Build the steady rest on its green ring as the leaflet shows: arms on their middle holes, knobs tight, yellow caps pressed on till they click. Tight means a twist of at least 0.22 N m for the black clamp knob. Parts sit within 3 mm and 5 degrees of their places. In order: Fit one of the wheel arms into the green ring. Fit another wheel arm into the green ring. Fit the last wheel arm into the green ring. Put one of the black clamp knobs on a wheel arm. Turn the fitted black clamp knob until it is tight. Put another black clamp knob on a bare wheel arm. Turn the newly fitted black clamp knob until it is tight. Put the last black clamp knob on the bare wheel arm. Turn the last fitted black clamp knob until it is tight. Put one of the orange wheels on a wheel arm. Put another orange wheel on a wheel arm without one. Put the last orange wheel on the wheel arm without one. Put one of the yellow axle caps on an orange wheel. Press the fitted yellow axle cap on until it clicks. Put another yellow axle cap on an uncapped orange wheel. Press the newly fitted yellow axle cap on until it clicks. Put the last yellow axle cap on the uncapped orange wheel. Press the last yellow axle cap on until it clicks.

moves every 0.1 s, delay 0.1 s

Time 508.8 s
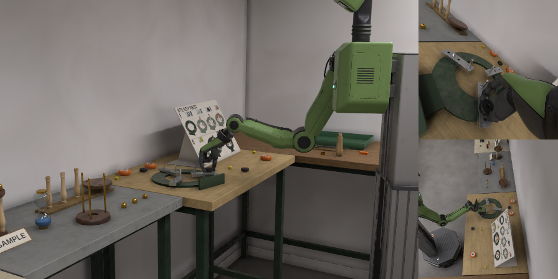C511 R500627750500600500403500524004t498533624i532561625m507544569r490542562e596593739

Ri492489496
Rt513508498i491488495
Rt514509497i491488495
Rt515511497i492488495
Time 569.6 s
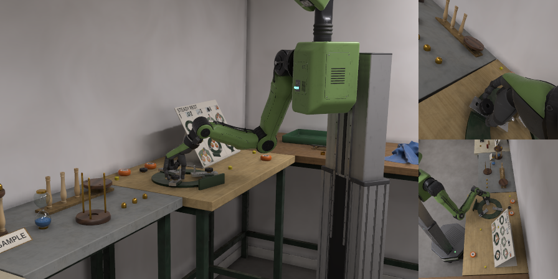C511 R468626716500600500403500524016t498525625i531568625m506545569r490542561e556594744

Rt511515499i492485496
Rt514510500
Ri493489496
Rt512508499i492489496
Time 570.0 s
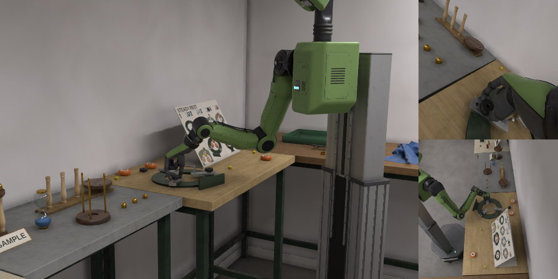C511 R468626716500600500403500524004t499534624i531561625m506545569r490542561e556594744

Rt512509498
Rt513510497i491489495
Rt514511497i492489495
Rt514512496i492488495
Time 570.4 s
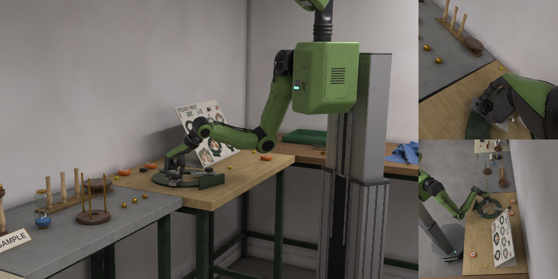C511 R468626716500600500403500524010t503529625i527564625m506545569r490542561e556594744

Rt513514495i493486495
hold
Rt504500500i495500500
Rt501498500i498503500
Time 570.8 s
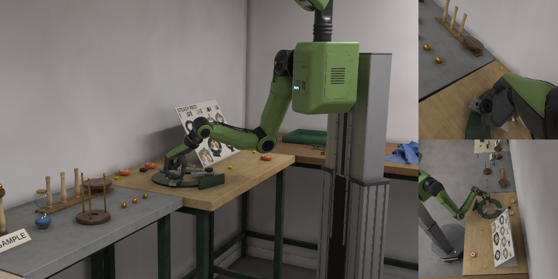C511 R468626716500600500403500524016t513525624i517568625m506545569r490542561e556594744

Rt500496500i499505500
Rt498497500i502503500
Rt491499500i508500500
Rt485504500i515496500
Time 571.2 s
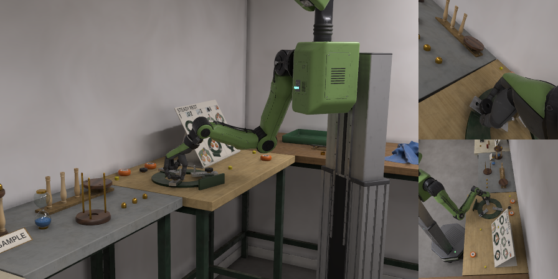C511 R468626716500600500403500524022t514522625i515572625m506545569r490542561e556594744

Rt483508500i517492500
Rt489510499i511491499
Rt499512500i501489499
Rt508514499i493486497
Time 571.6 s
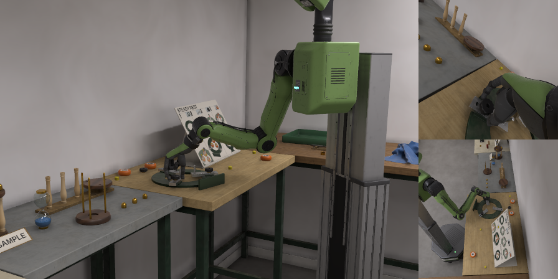C511 R468626716500600500403500524013t496527625i533566625m506545569r490542561e556594744

Rt512515499i491485496
Rt513509499i492489496
Rt513508499
Rt514508499i493489496
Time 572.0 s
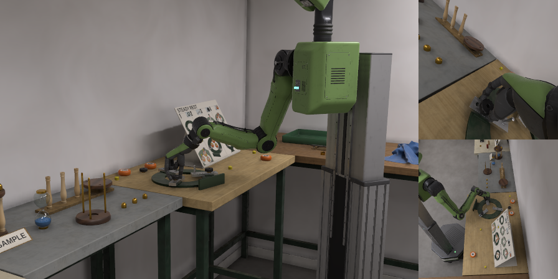C511 R468626716500600500403500524005t498533624i531562625m506545569r490542561e556594744

Rt514510498i493489495
Rt514511497i492488495
Rt515512496i492488495
Rt514513496i492487495
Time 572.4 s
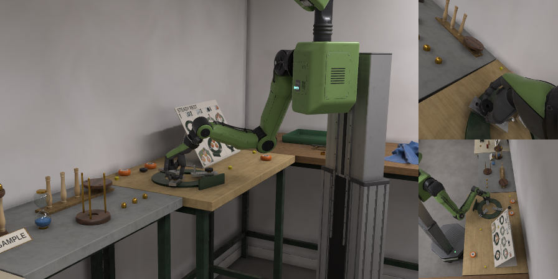C511 R468626716500600500403500524012t503529625i526566625m506545569r490542561e556594744

Rt513515495
Ri497485496
Rt503498500i498501500
Rt501495500i499504500
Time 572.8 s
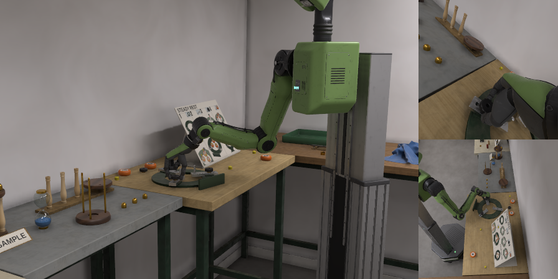C511 R468626716500600500403500524016t513525624i516568625m506545569r490542561e556594744

Rt499495500i500504500
Rt494498500i505502500
Rt487502500i512498500
Rt483507500i516493500
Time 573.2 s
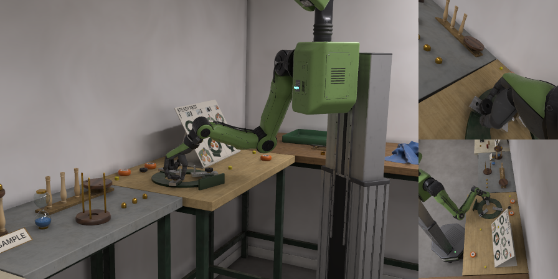C511 R468626716500600500403500524022t513521624i515572625m506545569r490542561e556594744

Rt485509499i514492499
Rt495511500i506490499
Rt506513500i497488498
Rt512516499i491485496
